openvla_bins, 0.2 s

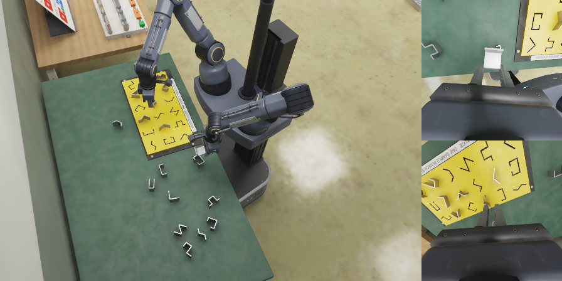R -267 -166 1611, -6 54 84, 5 84 -54, 13. L -20 39 1538, -19 46 87, -25 -88 41, 33. Base. Camera 1457, 6 -54 -84

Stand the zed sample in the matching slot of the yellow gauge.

128 128 128 128 128 128 30 119 124 129 125 136 161 0 128 128 128
